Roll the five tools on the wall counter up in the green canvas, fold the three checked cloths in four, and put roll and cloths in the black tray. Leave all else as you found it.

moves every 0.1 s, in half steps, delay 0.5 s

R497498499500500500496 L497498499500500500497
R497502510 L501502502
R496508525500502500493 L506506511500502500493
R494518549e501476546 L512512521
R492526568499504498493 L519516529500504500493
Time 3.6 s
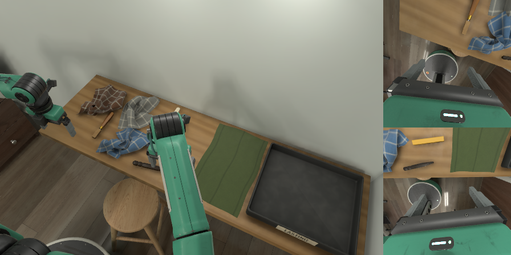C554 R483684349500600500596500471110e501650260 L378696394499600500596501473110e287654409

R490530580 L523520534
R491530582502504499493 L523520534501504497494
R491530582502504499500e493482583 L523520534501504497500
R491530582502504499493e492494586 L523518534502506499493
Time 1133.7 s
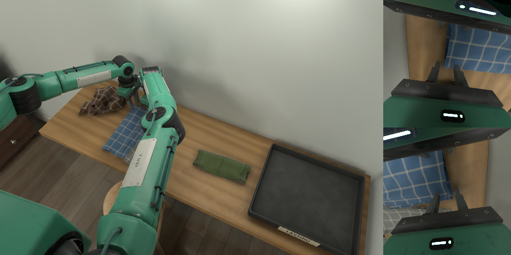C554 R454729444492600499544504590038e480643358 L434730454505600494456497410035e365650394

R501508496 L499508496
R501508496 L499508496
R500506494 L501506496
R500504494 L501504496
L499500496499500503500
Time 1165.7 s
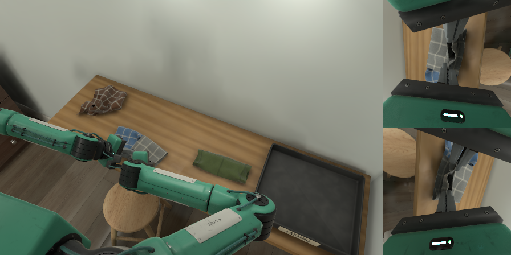C554 R455724378503578563503437578002e539669309 L441725387552577536454561436003e324667388

hold
L502498499
hold
hold
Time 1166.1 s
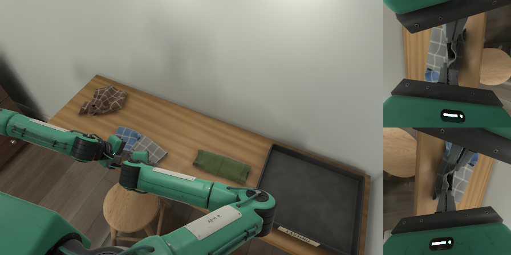C554 R455725378503578562502438578002e539668310 L441726387552577537453561436003e324667388

hold
R496502495501498497500e500488513 L496502495501500497500
R494506494501496496500e499480522 L495504493
R494506494499494496500e498482518 L493506492503500497500
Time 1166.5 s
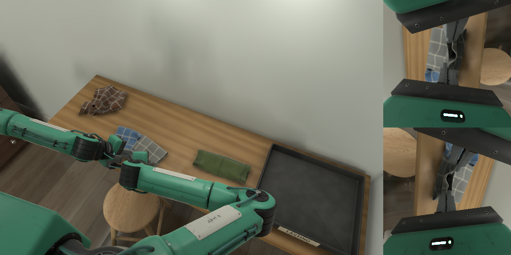C554 R455725378503578562503438578002e539668309 L442726387552577537453561436003e324667388

R494506494499494496500e498486513 L493506492
R494506494499494496500e496488514 L492508490504500499500
R494506494499496496500e496492512 L495506491
R496502495e496496508 L495504493502500499500
hold
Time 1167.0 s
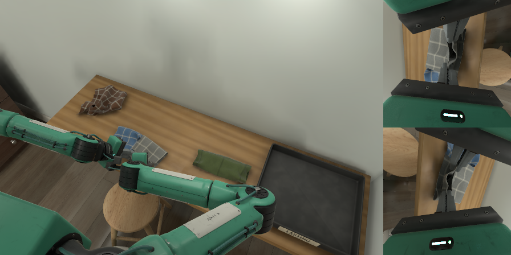C554 R455725377503578563501437578002e539666312 L441726387553577537454562437003e323668387

R499498498500498500500
hold
hold
hold
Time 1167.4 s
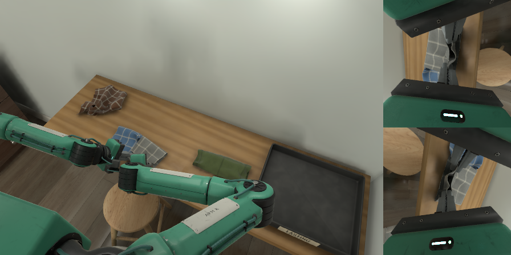C554 R454727376503579562496438579002e539664314 L440728385553575539455564438003e322669386

hold
R499498496500500500510 L499498498500500500510
R499498496500500500518 L499496498500500500517
hold
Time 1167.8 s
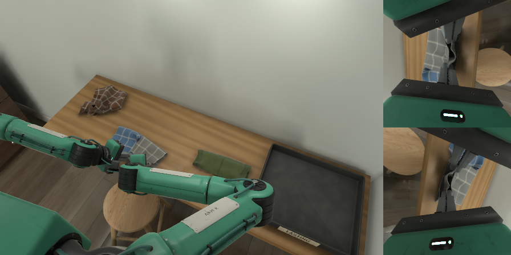C554 R454727376503579562495439579002e539664314 L440728385554575539455564438003e322670386

R499494496 L497494497
R498486488501498497500 L489488493
R497478480501494496500 L483478489
R498476475500492494500e506504487 L482474485
R498472475498492494503e507516478 L481472483500500500503
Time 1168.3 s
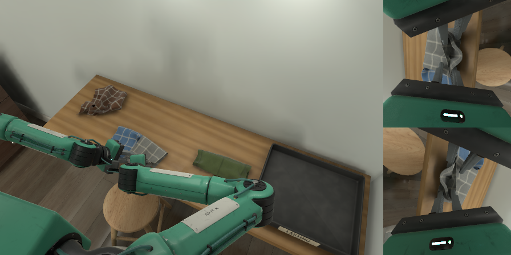C554 R454727376503579562495439579020e539664314 L440728385553575539455564438020e322670386

R498464475496490495500e508514476 L480462484e485478505
R498452475494488494500e509502482 L480452484e484472510
R498446475495486493500 L480448484
R496450476495486493500 L480452484
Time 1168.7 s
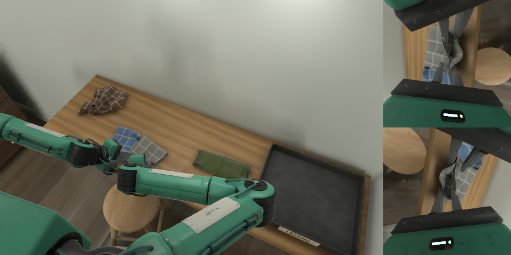C554 R453725374502579562493438579020e539663314 L438726384554575539455564438020e320669386

R497468484496490495500 L488468489
R497488492 L494486496
L499498498
hold
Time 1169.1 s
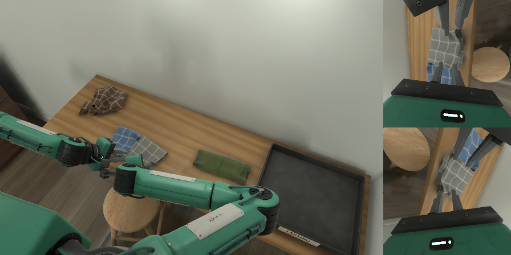C554 R453717369501580560485441579023e541665309 L434718381554575539455564438023e317665387

hold
R499498498
B499503499
B495514495
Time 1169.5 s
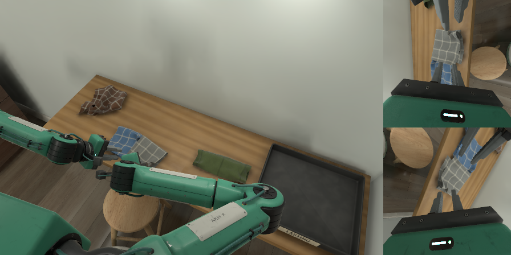C554 R453710366500582558477444579023e543662310 L432711379554575539455564438023e315662388

B490528491
B486541486
B482551483
B480556481
B481555482
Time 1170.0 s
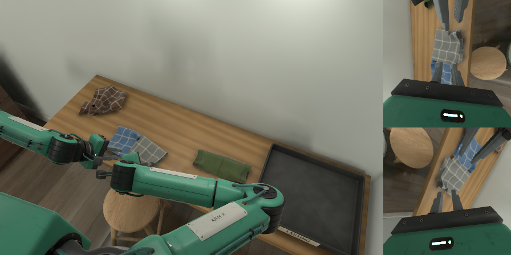C554 R453710366500582558477444579023e542662310 L432712379553575538455564438023e314662388

B483550484
B487540487
B491527491
B496513495
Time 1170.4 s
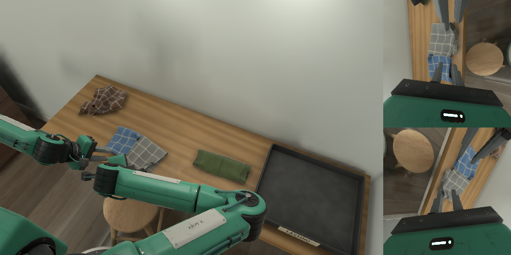C554 R437710363502582558480444580023e521662302 L417711377555575536452564440023e298662391

B499510496
B500521494
B500537489
B500550485
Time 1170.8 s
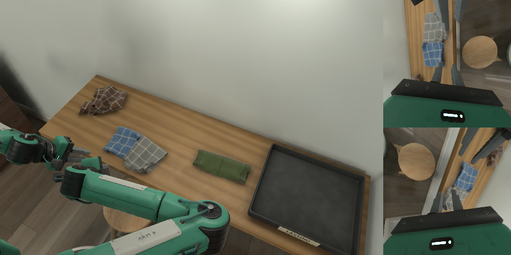C554 R422710361505582558484444581023e507662298 L402711377557575534450564442023e287662395

B499555484
B499553485
B500543487
B500530491
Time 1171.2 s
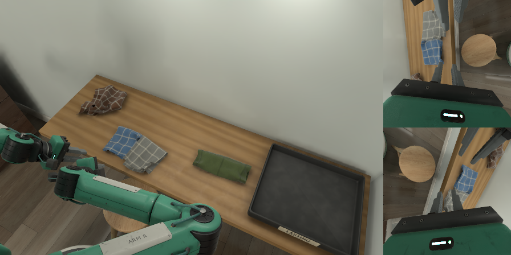C554 R419711361505582558485443581023e501662297 L399712377557575533448564443023e282662398

B500513496
B503509497
B509517494
B515533488
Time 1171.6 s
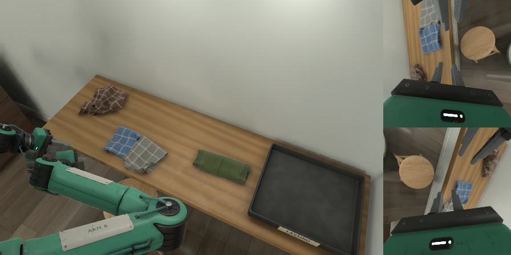C554 R400710368508582557488444582023e482662300 L381712385559575530447564445023e268662409

L489502510499500498500 B519545484
B522553482
B524555481
B524555481
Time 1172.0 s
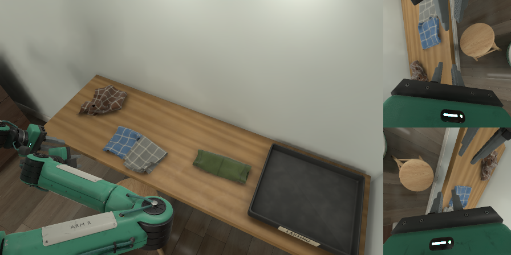C554 R396710371509582557490444582023e475662301 L377711387559575529445564446023e264662415

B522550482
L502498495 B519542484
B515532488
B508519494
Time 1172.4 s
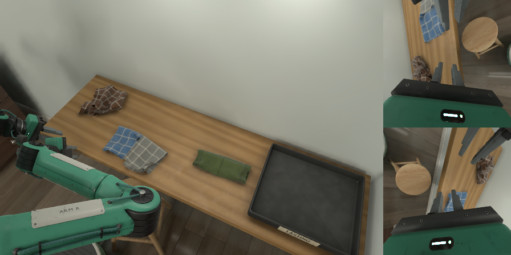C554 R386710385512582556494444583023e460662313 L368712403561575526443564449023e255662438

hold
hold
hold
hold
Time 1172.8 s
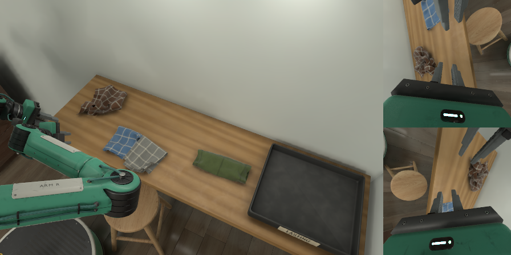C554 R379710398515582556498444583023e452662320 L362712416562575523441564452023e251662454

hold
hold
hold
hold
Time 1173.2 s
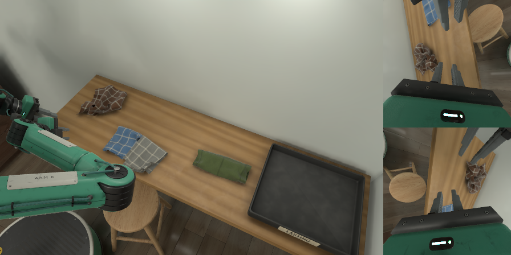C554 R377710401515582556499444583023e449662323 L360711419562575523440564453023e250662458

hold
hold
R497498503499496498500 L491494516497494503500
R496498506497490497504 L484490533494488506503
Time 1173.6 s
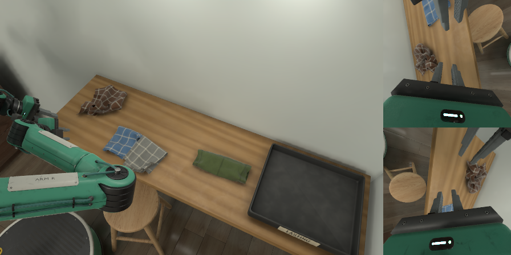C554 R377711401515582556499444583023e449662323 L360712420562575523440564452023e250662458

R495498510495484493500 L477486555490480508500
R495498515493478492500 L473482569487474511500
R493498517493476492500 L473482573486470514500
R494498519493478492505 L476484572486470514504
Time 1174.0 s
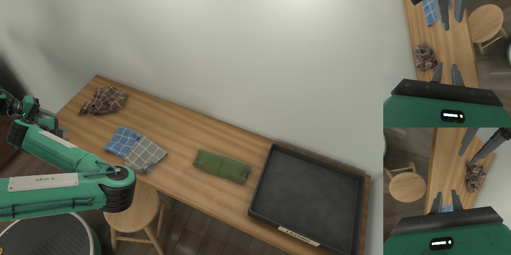C554 R377710401515582556499444583023e449662323 L361712419562575523440564452023e250662458

R492498520493478492500e500476525 L481486566486472514500
R493498522495476491503e500474525 L483486565486472514500
R493498522495476491500 L488488563486470514500
R495500521493476492503 L491490560484470514505
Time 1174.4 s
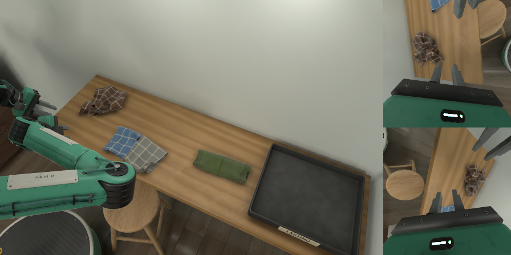C554 R376710404512583554485447584027e449658326 L356709432552581526445555438026e244655460

R493498524493476492500 L498492556486470514500
R493498524493476492503 L503494552486470514500e528486507
R494498525493478492500 L510496545485472512500e536488506
R494500525492478490500 L513496544487470511500
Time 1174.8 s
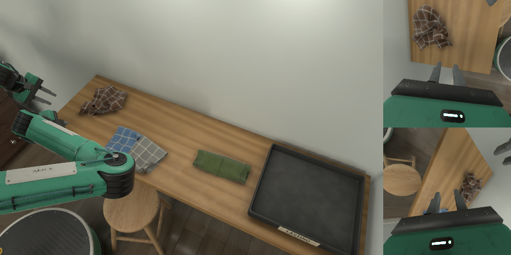C554 R375710408509585553470452582035e449655330 L352706445541588526453545424030e242651461

R492502526492478488500 L519500542488468508500
R495504527491480486503 L523500541489468504503
R495504529491480486500e482474545 L524500538488468502500
R494506532491480486500 L525502536490468501500
